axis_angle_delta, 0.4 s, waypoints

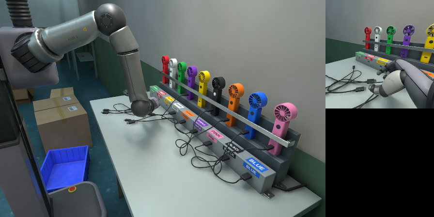R 454 -187 883, 3 76 -65, 96 14 22, 19, tips 13 18 104, 13 61 105, 6 37 62, -8 34 55. Base. Camera 107 -941 1269, 45 78 -43, 87 -49 1

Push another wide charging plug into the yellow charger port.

position: -1.8 0.7 -2.2; rotation: -0.08 0.13 0.99 30.7; gripper: 1.8; thumb: 0.0 0.0 0.0; index: 0.0 0.0 0.0; middle: 0.0 0.0 -0.1; ring: 0.0 0.0 0.0
base: 0.0 0.0 0.0
